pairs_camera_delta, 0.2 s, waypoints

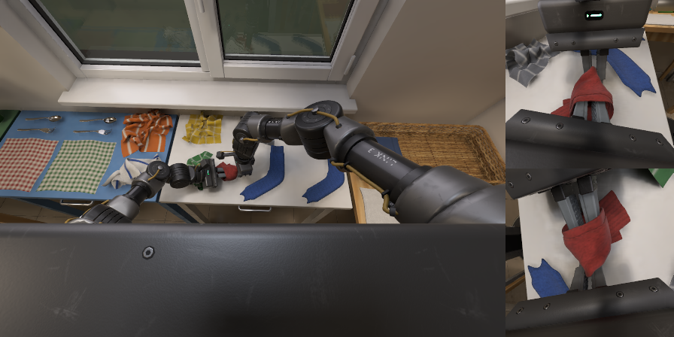R -55 18 865, -16 48 86, -29 -86 43, 8. L -91 15 857, 86 -6 51, 18 96 -20, 8. Base. Head 0 64. Camera 1604, 0 -43 -90

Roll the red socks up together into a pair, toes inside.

R: position x=+1 y=-1 z=+1 rotation rx=+0.2 ry=+0.1 rz=+0.2 grip=-1 | L: position x=-7 y=+2 z=-5 rotation rx=-0.2 ry=+0.2 rz=+0.2 grip=+2 | base forward=+0 left=+0 turn_left=+0.0
